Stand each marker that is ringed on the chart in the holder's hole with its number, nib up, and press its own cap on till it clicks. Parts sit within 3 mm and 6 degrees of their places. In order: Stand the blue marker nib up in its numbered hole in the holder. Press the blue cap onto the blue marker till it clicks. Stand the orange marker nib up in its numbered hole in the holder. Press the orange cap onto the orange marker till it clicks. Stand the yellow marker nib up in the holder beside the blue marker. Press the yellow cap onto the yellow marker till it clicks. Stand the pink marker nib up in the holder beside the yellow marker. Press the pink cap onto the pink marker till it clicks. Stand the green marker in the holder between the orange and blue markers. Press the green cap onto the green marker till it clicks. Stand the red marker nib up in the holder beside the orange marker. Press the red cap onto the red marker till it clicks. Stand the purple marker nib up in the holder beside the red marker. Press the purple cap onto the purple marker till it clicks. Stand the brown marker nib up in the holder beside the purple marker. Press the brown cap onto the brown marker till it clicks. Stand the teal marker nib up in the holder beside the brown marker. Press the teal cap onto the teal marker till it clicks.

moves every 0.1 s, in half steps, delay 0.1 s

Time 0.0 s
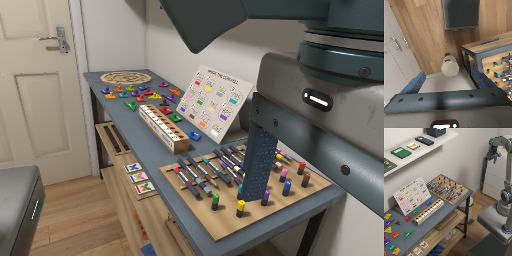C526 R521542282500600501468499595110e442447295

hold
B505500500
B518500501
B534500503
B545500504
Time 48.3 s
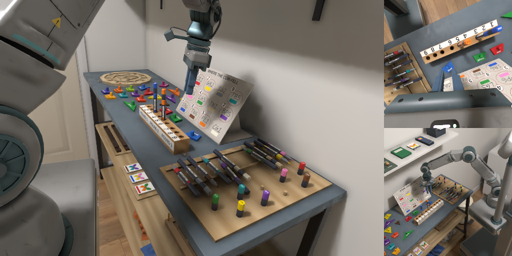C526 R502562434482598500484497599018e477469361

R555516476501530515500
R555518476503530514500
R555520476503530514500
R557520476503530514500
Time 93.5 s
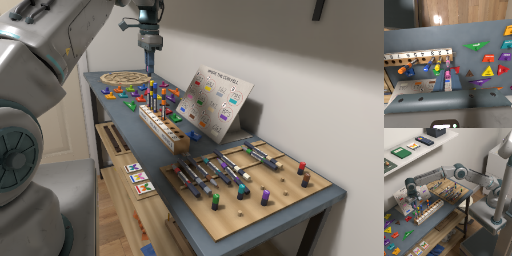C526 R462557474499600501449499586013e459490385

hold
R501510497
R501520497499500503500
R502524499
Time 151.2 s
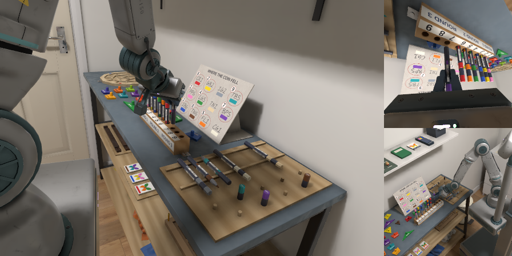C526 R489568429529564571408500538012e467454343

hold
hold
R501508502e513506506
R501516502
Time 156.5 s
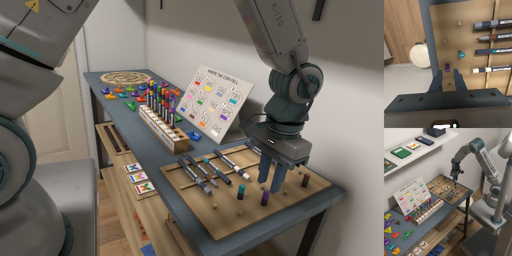C526 R546588358499600501450499586026e490463340

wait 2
R499500498
hold
R500502500
R500514500
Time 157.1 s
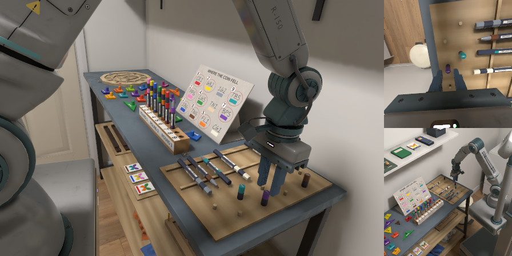C526 R546588358500600501450499586026e490464340

R502526499
R502528499
R500524500
R500516500
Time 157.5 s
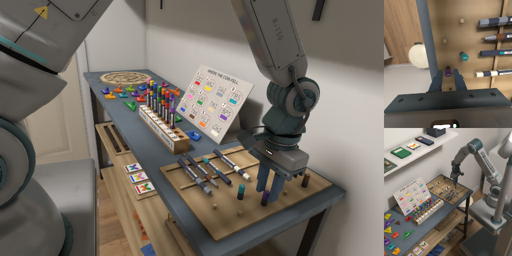C526 R546594358500600501450499586026e493466342

R500512500
hold
hold
R500498500500502500474
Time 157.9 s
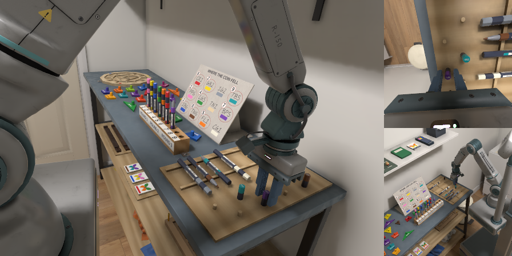C526 R546595358500600501450499586026e494467342

hold
hold
hold
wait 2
R500478500
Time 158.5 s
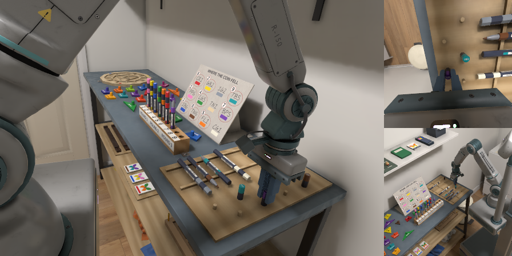C526 R546595358500600501450499587013e494467342

R497456503
R479442524
R460442548
R445448566
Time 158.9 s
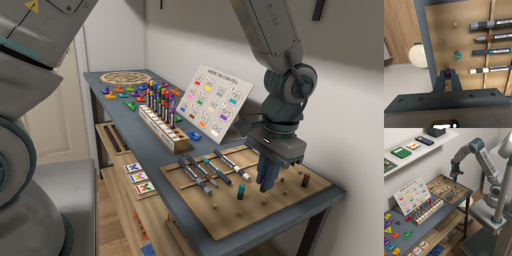C526 R542584363500600501450499587013e485461341

R441456574
R439460574
R439462574
R441460574
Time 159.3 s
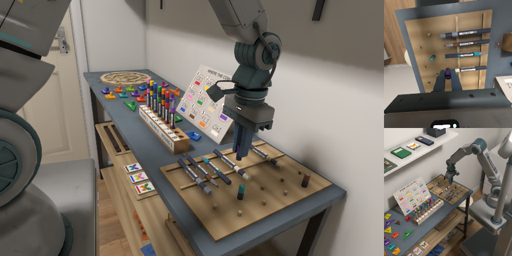C526 R529575379500600501450499587013e474457343

R439460574
R439460574
R440462576
R440460576
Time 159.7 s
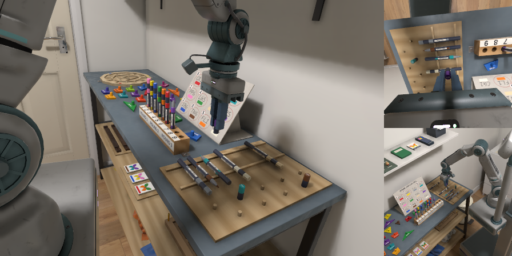C526 R515567395500600501450499587013e465455345

R439460574
R439460574
R439462574e469504521
R439464574
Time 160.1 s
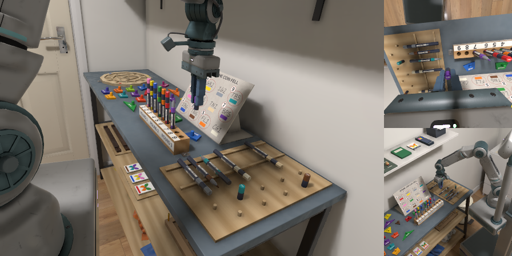C526 R502558412500600500450499587013e459455348

R439468574
R447486565
R457506553
R472514535
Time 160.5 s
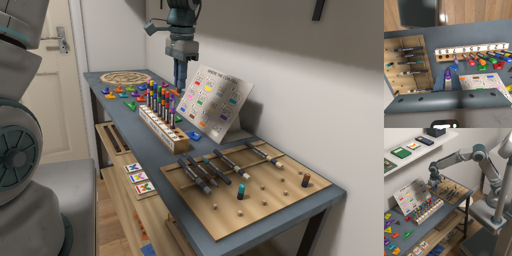C526 R490555426499600500450500587013e455458354

R484514520
R493508509
hold
R500500500
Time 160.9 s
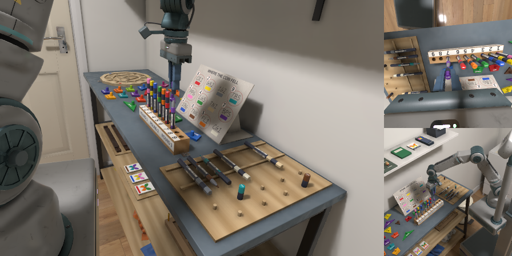C526 R488557429499600500450499587013e454459357

hold
hold
R500510500
R501520502
R501524502
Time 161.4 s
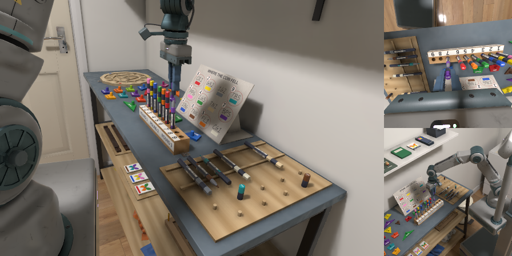C526 R488559429499600500450499587013e455460358

R500524500
R499526498
R500528500
R500528500
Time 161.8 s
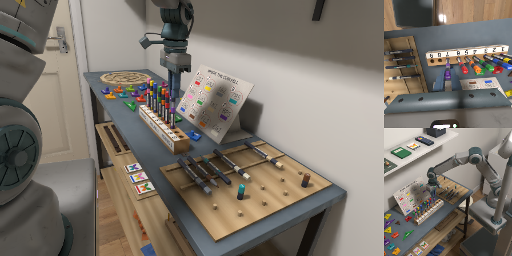C526 R488564429499600500450499587013e455461360

R500524500
R500518500
R500514500
hold
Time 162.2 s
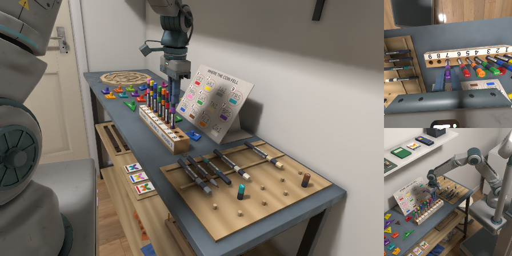C526 R488567429499600501450499587013e456462361

R500510500
R499498498
R499484498
R500482500
hold
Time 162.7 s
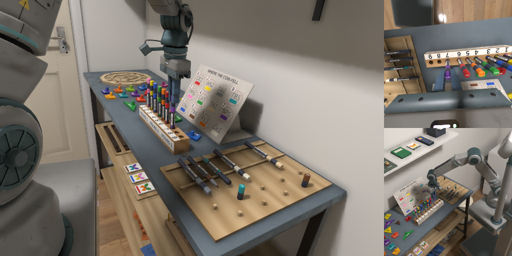C526 R488566429499600500450499587013e456462360

hold
hold
hold
R500506500
R500514500
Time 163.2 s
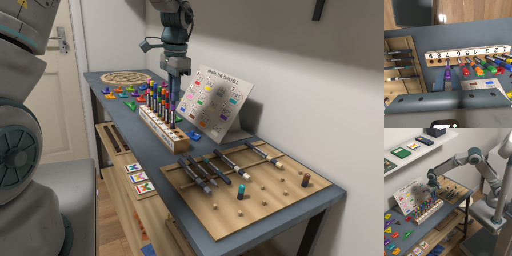C526 R488565429499600500450499587013e456462360

R500512500
R500506500500498500510
R499502498501498502508
hold
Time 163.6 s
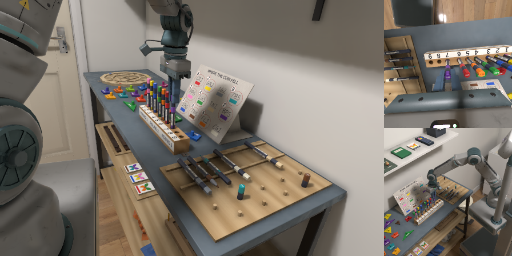C526 R488567429499600500450499586022e456462361

hold
R500498500
R500488500
R500476500
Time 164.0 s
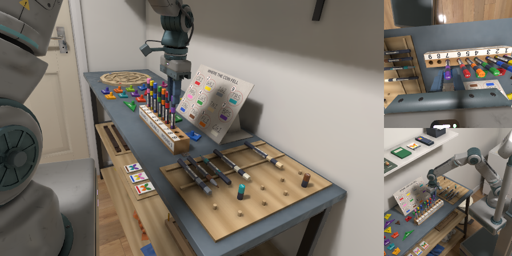C526 R488567429499600501449499586021e456462360

R500460500
R500452500
R501468497
R501490497
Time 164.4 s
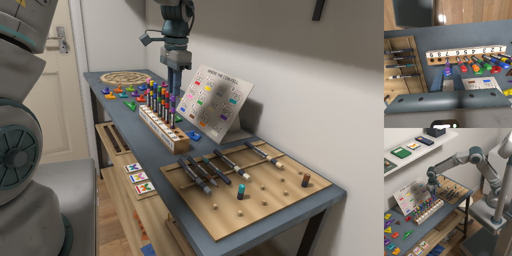C526 R488559429499600501449499586021e455460357

R500500500
hold
hold
hold
R509502482498506501500
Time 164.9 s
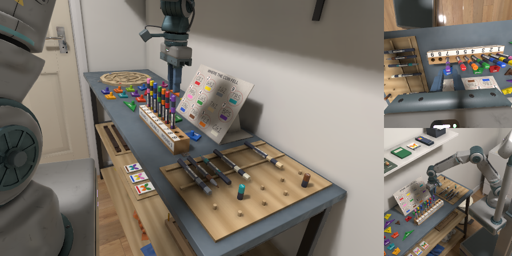C526 R488558429499600501449499586021e455460357

R515504465497514503500
R519506457497522510500
R519510457496530512500
R517512458495534515500
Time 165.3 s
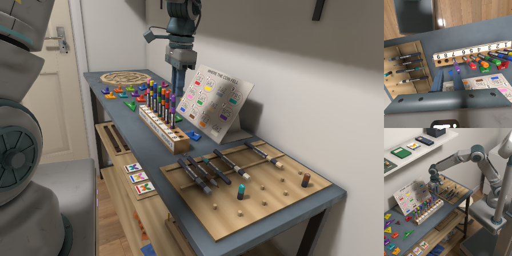C526 R492560421493600499464499593021e458458354

R517514458495534515500
R517516458496534514500
R516518461497534516500e513502495
R514518461499534515500
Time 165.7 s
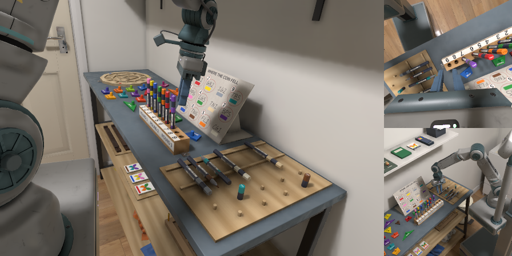C526 R495563412481598499489499599021e461458353

R515520463499532515500
R515520465501532515500
R515522465502534516500
R515522465502534516500
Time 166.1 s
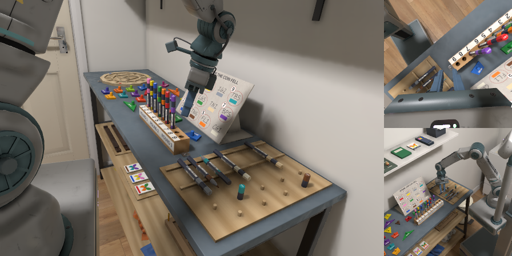C526 R499568404471595505514499599021e466459351

R515522465503534514500
R516524467505534513500
R516522467505534515500
R518522466505532515500
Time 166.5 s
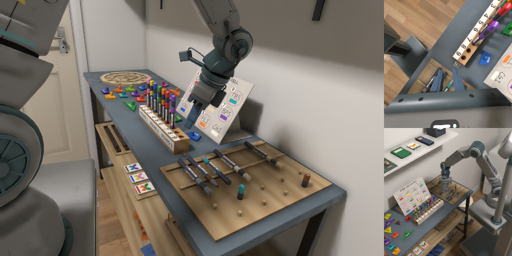C526 R502573397463591516539499592021e472459349

R518522468507532513500
R517522469508534512500
R517520469508534512500
R518518466508534512500
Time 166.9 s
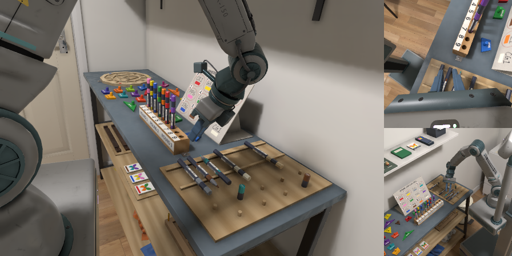C526 R506577390460586531561499579021e478460346

R520520467510534511500
R519522470512534511500
R516526473512532511500
R512530481509528507500
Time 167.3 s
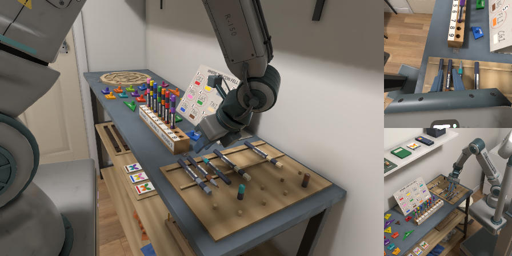C526 R510582384463580548579499561021e485461342

R511532488508522506500
R506528494506514504500e524518508
R501524497503508501500
R500516500
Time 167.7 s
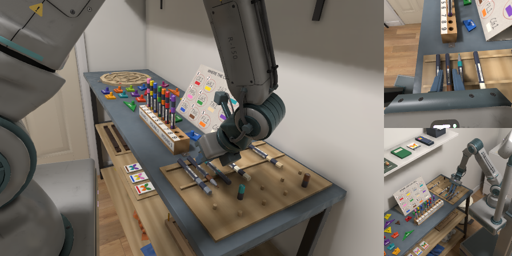C526 R512588382467577555586500551021e490465343

hold
hold
R500500500
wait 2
R502514499
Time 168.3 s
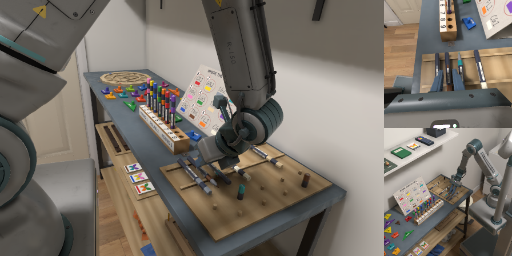C526 R512589382468577555586499551021e491466343

R502526499
R502530499
R500524500
R499516498
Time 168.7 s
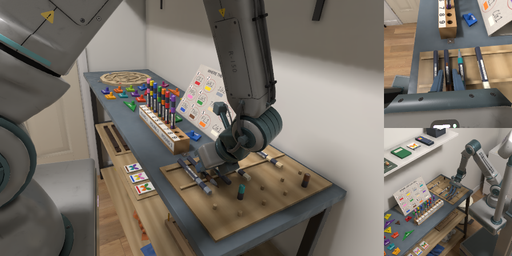C526 R512594382468577555586499551021e495469345

R500510500
R500506500
hold
hold
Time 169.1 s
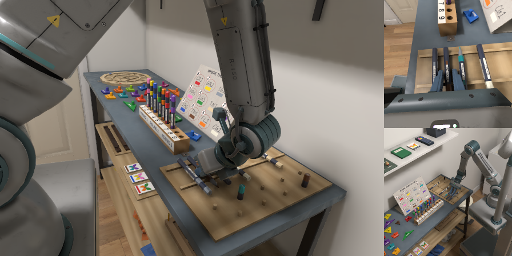C526 R512597382468577555586499551021e496470345

R500500500500500500479
hold
hold
hold
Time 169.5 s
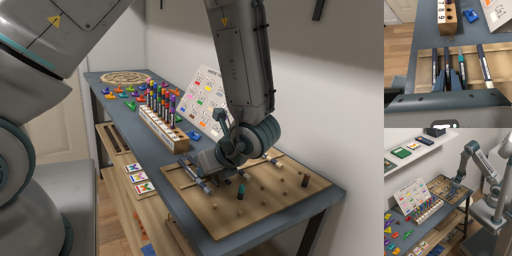C526 R512597382468577555586499551012e496470345

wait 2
R499476498
R499454498497496497500
R494450506488488491500
R488460515478480486500
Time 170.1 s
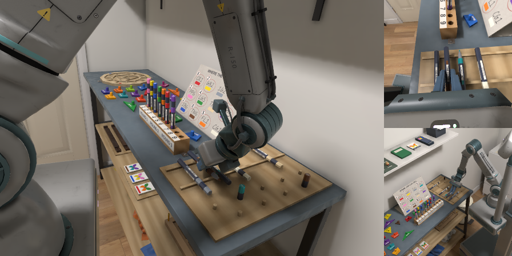C526 R511589382468580551584499555012e489465343

R486472520475476483500
R484480520476476481500
R486484522478476480500
R486484522478476480500
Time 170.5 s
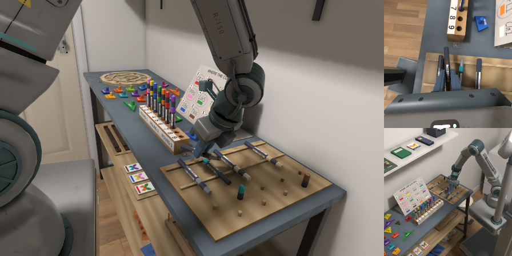C526 R508584386472591530572499569012e476460347

R488482521479476478500
R488480521481476477500
R488480521481476477500
R488480521481476475500
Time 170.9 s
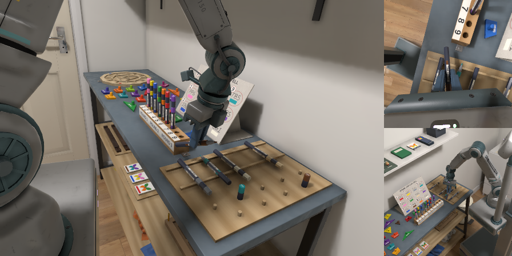C526 R505580391484598512559499581012e465458350

R489478523483474474500
R489478523484474474500
R489478523486476473500
R490478525488476472500
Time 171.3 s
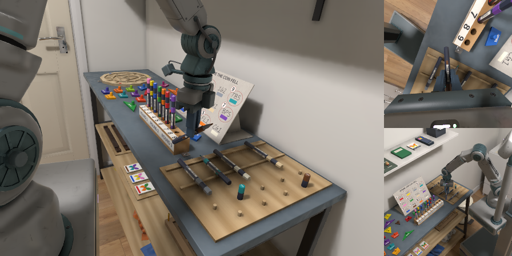C526 R503576396503600499542500591012e454457353

R492476526488476472500
R492476526490476472500
R490478525492476471500e441502508
R488478525492476471500e441504508
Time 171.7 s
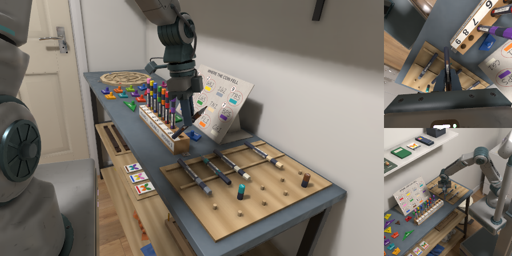C526 R501571401524597494525499597012e442457354

R489478529494476470500e443506505
R490478531496476472500e442508503
R489478529498476471500
R487480530498474469500
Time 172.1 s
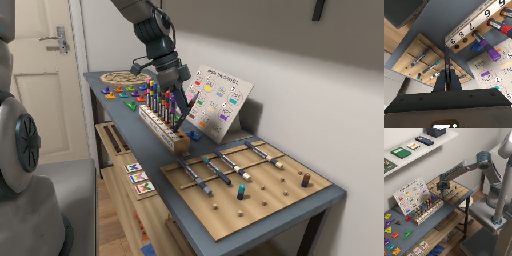C526 R499566408545589498506499600012e430458355

R487484534500474470500
R487488536500476470500
R487498534502476470500
R486510532505476471500
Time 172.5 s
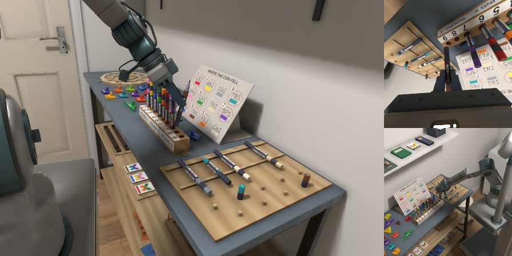C526 R496564415564577508487500599012e415464357

R487516530506480475500
R490518525503484480500
R491518518502488487500
R494516513502492493500
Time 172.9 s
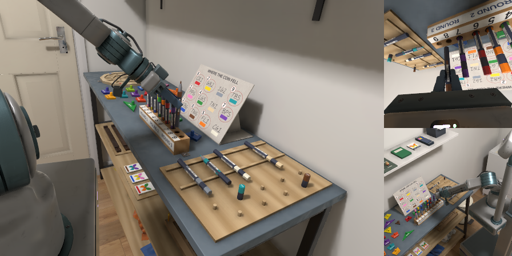C526 R493567421573566519475500597012e400475362

R496512508
hold
hold
R500500500
hold
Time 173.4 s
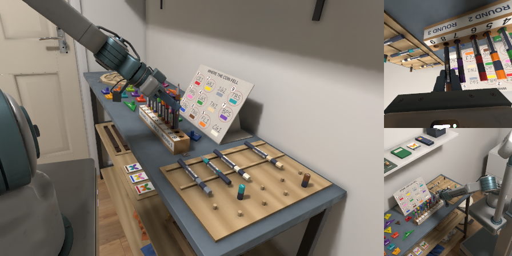C526 R493569422573565520474500596012e398477363

hold
R502506499501500497500
R503514501
R503514501
R502510499
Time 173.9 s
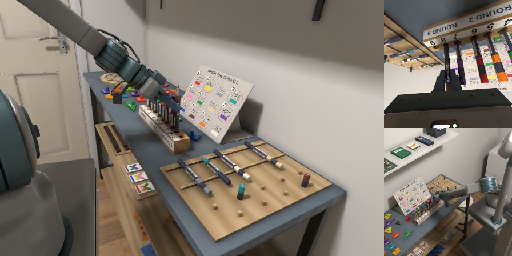C526 R493571422574564520474500596012e396480365

R499512498
R500516500
R500522500
R500528500
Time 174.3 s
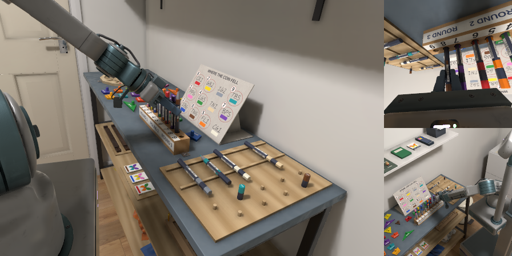C526 R493574422574564520474500596012e395483367

R500530500
R500530500
R500524500
R500516500
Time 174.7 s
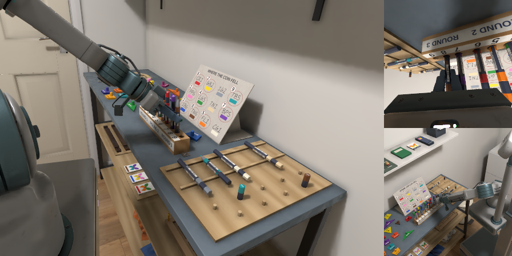C526 R493581422574564520474500596012e394488370

R500508500
hold
R500500500
hold
R500500500500500500510
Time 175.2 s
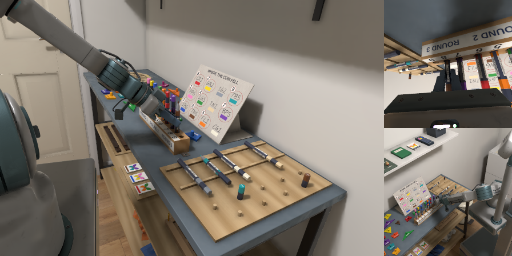C526 R494582422574564520474500596012e394489370

R500500500500500500509
hold
hold
hold
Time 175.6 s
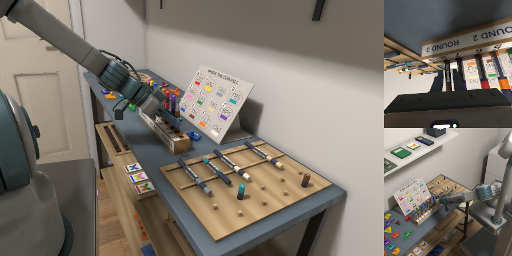C526 R494582422574564520474500596021e394489371

Re510488499
hold
Re516482498
Re521480499
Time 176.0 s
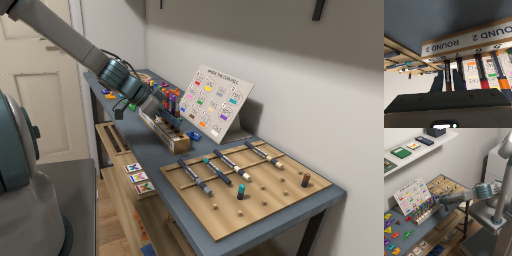C526 R494582422574564520474500596021e396487370

Re521480499
R495494498
R486482496
R474466492e507458466
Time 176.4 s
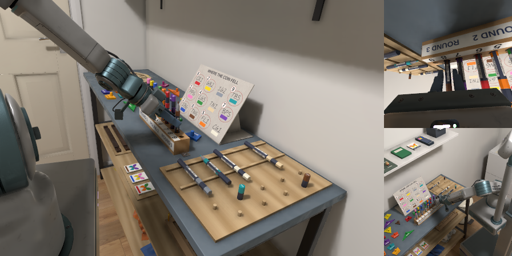C526 R493581422574564520474500596021e399483369

R462450488
R464456489
R481478494
hold
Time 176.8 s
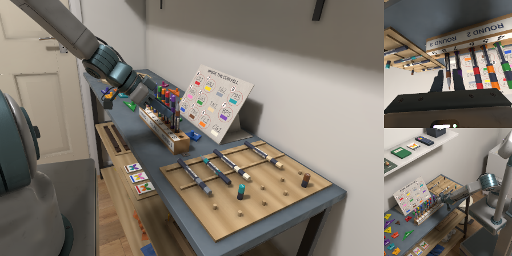C526 R486572420574564521473500596021e400474360

hold
hold
hold
Re511492500
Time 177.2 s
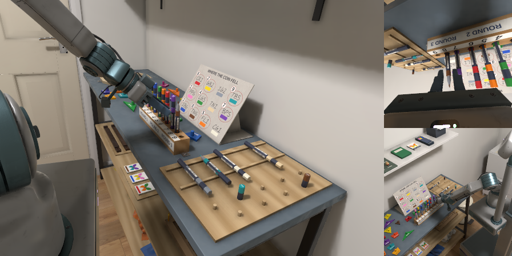C526 R486573420574564520474500596021e400474360

Re528482501
Re540476501
Re544476499
Re549476500
